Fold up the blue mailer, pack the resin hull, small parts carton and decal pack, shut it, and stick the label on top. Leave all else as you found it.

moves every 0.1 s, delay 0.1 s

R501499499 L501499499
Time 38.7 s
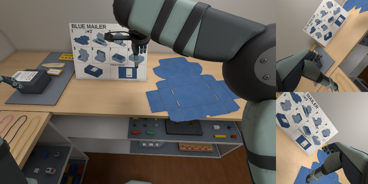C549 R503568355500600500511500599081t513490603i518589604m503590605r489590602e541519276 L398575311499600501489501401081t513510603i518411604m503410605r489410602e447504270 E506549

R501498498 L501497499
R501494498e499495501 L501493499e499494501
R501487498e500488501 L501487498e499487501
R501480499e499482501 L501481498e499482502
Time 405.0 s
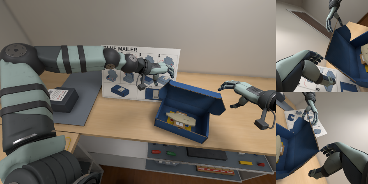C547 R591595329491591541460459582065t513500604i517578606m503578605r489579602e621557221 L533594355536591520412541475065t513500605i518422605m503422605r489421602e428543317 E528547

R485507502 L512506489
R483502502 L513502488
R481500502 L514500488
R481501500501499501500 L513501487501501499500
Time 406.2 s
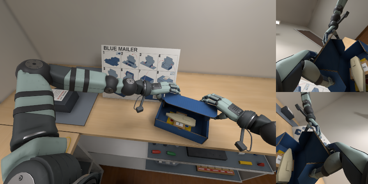C547 R574606322469578554449439560066t512500605i517579606m503578605r489579602e624570217 L538605338561578513421562499065t512499604i518421605m503422605r489421602e424558321 E528547

R497512492503489503500t500514501i500491501m500496500 L496512492500511495500
Rt500508501i501494501m500498500 L498504496500504498500t502499500
Rt499503500r500498500
Rt499499499i501497500 Lt502499501
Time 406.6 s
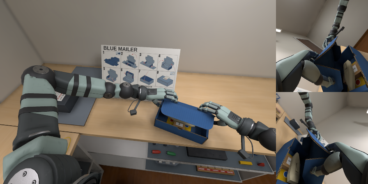C547 R573611318457574553443433548056t513507606i517577606m503575605r489574602e624574217 L536610335568574503427567512065t513499604i518421605m503422605r489421602e424563321 E528547

R500500499t499498499i501498500
R500500499t499498500i501499500m500501500
Rt499499500i501499500 L501499499
Rt500499500i500499500 Lt501498500
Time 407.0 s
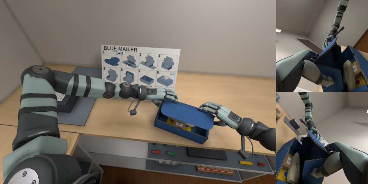C547 R573611318458574552443433548061t512503605i518578606m503575605r489572602e624574217 L536610335567574503426567512065t513500605i518422605m503422605r489421602e424563321 E528547

Rm500501500 L501499499
Ri500499500
Rt501500500 Lt500498500
Ri500499500
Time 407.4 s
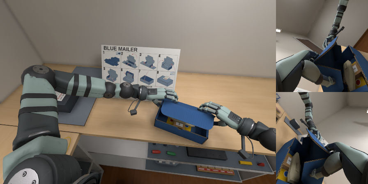C547 R573611318458574552443433548064t511501605i517578605m503576605r489572602e624574217 L537610335567574503426567512065t513500604i518422605m503422605r489421602e424563321 E528547

L497496501500499500500
L492489505500498500500
Ri501499500 L484481508500498500500
L475475507
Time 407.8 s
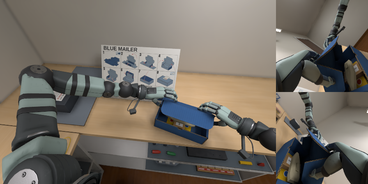C547 R573611318458574552443433548065t512500604i517579605m503576605r489572602e623574217 L535608336567574504426567511065t513500604i518422605m503422605r489421602e422562320 E528547

L473474505499498501500t499500500
L477475503498497503500t499501500
L487481500497495506500
L499488497495492509500t500501500
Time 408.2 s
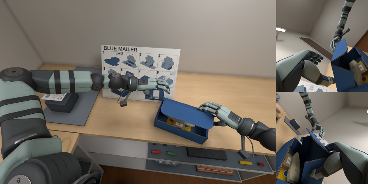C547 R573611318458574552443433548065t512500604i517580605m503576605r489572602e624574217 L525598339566575505425565507064t513498604i518422605m503422605r489421602e413559313 E528547

L507494494494490511500
L511496493493489513500
L512497493493489513500e519480507
L512497493493488513500
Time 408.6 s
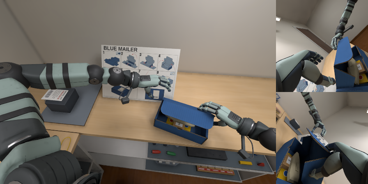C547 R573611319458574552443433548065t512500604i518580605m503576605r489572602e624574217 L526595337552585506416553491065t513499604i518422605m503422605r489421602e414553313 E528547

L512498493493488513500
L512497494493488513500
L512497494493488513500
L512497494493488513500
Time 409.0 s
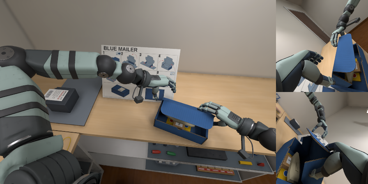C547 R573611318458574552443433548066t512500604i518580605m503576605r489572602e624574217 L531594335535594504411534471065t513499604i518422605m503422605r489421602e424542315 E528547

L512498494493488513500
L512498494493489513500
L512498493493488513500
L512498494493488513500
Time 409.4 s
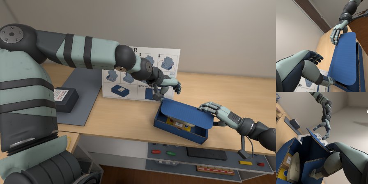C547 R573611318458574552443433548066t512500604i518580605m503576605r489572602e623574217 L536594333516599499413513453065t513499604i518422605m503422605r489421602e439530314 E528547

L511498494493489513500
L511498495493489513500
L511498495493488513500
L511498495493488513500
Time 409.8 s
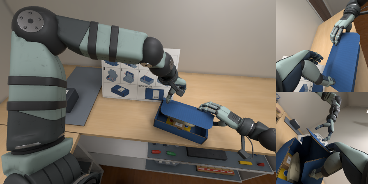C547 R573611318458574552443433548066t512500604i518580605m503576605r489572602e623574217 L540593330498599490421492439065t513499604i518422605m503422605r489421602e456522310 E528547

L512500494493489512500
L512503494494490511500
L513509494496492508500
L514517494498496504500
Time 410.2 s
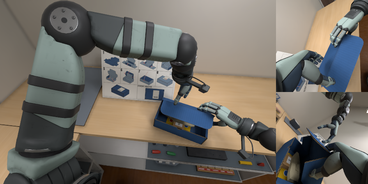C547 R573611318458574552443433548066t512500604i518580605m503576605r489572602e623574217 L545594327483596478436472428065t513499604i518422605m503422605r489421602e472520306 E528547

L512521496
L507520499501500499500
L501514500502500498500
hold
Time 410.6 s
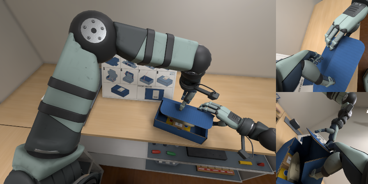C547 R573611318458574552443433548066t512500604i518580605m503576605r489572602e623574217 L550602326480595476440469427065t513499604i518422605m503422605r489421602e481524306 E528547

L498501500
hold
hold
hold
hold
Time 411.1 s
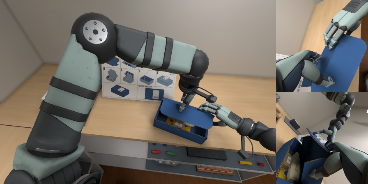C547 R573611318458574552443433548066t512500604i518580605m503576605r489572602e623574217 L550603326481595477439470426065t513500604i518422605m503422605r489421602e481524307 E528547

L497499500
hold
L497500500
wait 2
R506494498500501500500
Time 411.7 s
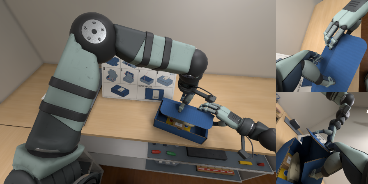C547 R573611318458574552443433548066t512500604i518580605m503576605r489572602e623574217 L550603326481595477439470426065t513500604i518422605m503422605r489421602e480524307 E528547

R515487496500502499500t500501500i500499500
R524480491500502499500t500499500i500501500
R528478486499501499500t500497500i500504500m500505500r500505500
R526482489497500498500t500493500i500506500m500508500r500512500
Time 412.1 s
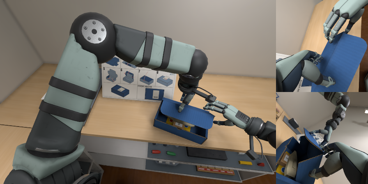C547 R579607317459574553443434549065t512500604i518579605m503576605r489572602e624572213 L550603326481595477439470426065t513500604i518422605m503422605r489421602e480524307 E528547

R522487496494499495500t501492499i500507500m500511500r500512500
R516495507490498491500t501490497i500509498m500511499r500512499 Lt499499500
R511500515487498489500t501490496i500509496m500511497r500513497
R508504519486498487500t499489494i500511494m500511495r500513495e492481537
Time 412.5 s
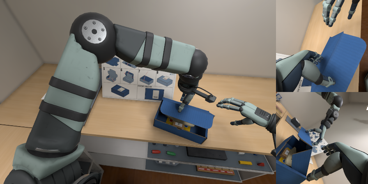C547 R589602315464581546439442554081t513492604i518588605m503587605r489585602e624566212 L550603326481595477439470426065t513500604i518422605m503422605r489421602e480524307 E528547

R507505519485497487500t499489494i500512493m500511494r500512494
R506505519485497487500t499488493i500513492m500511493r500510493
R507505520485498487500t500488491i500513490m500510492r500510493
R507505520486498487500t501491492i500512490m500510492r500511492
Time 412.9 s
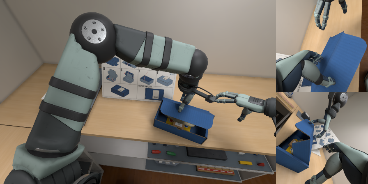C547 R593604322478594526428466561081t512478597i518598600m503601599r489600596e619557227 L550603326481595477440470426065t512500604i518422605m503422605r489421602e480524307 E528547

R506506520486497487500
R500510520488498488500
R493516521490499490500
R484525522494499494500
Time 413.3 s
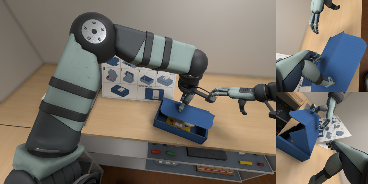C547 R597608330495600506422492562081t513469589i518610590m503610591r489611588e607549246 L550603326481595477439470426065t513500604i518422605m503422605r489421602e480524307 E528547

R477532521
R476538516
R479538511
R482538505
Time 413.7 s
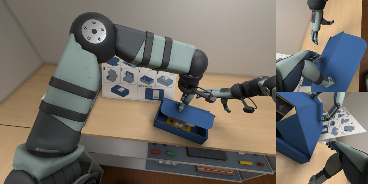C547 R590621339500600500421500562081t513469589i518610590m503610591r489611588e599555258 L550603326481595477439470426065t513500604i518422605m503422605r489421602e480524306 E528547

R484536502
R491523500
R496508499 Lt500498500
hold
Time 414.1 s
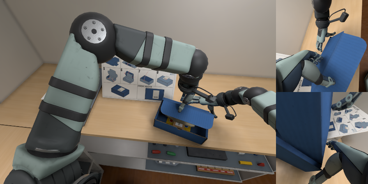C547 R584635340500600500421500562081t513469589i518610590m503610591r489611588e597563261 L550603326481595477439470426065t512500604i518422605m503422605r489421602e480524306 E528547

hold
hold
Lt500499501
hold
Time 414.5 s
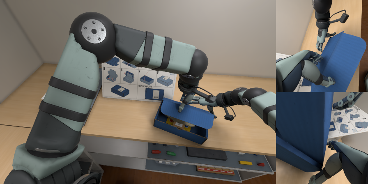C547 R584635341500600500421500562081t513469589i518610590m503610591r489611588e598563261 L550603326481595477439470426065t513499604i518422605m503422605r489421602e480524307 E528547

R499498499
hold
hold
hold
R497499496 Lt499499499
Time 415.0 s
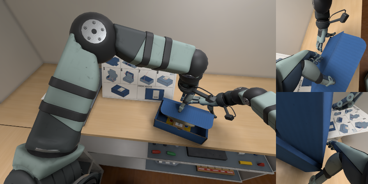C547 R584635341500600500421500562081t513469589i518610590m503610591r489611588e598563261 L550603326481595477439470426064t513499605i518422605m503422605r489421602e480524306 E528547

R495499493 L499500499501500500500
R495499492 L499504501504500497500
R495500492 L499508503507500494500
L499511505507500494500
